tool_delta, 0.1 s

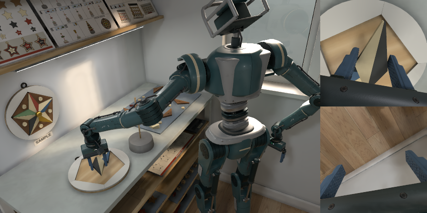R 627 1070 1208, -2 100 0, -60 -1 80, 110. L -343 763 866, 0 100 -2, -93 -1 -37, 53. Base. Camera 1700, -4 48 88, 100 8 0

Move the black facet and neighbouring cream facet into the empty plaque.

R500500500 L501500511501498500494
